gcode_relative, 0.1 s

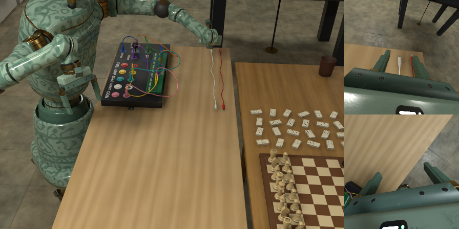R 489 -444 993, 32 -13 -94, -38 -92 -1, 110. L 644 485 833, -20 82 -54, 97 23 0, 57. Base. Camera 1235 -1400 1840, -31 73 -60, 92 40 1

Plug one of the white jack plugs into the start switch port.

T2 G91 G1 X0.9 Y-0.2 Z-9.8 A0.3 B0.0 C-0.3 S57.3
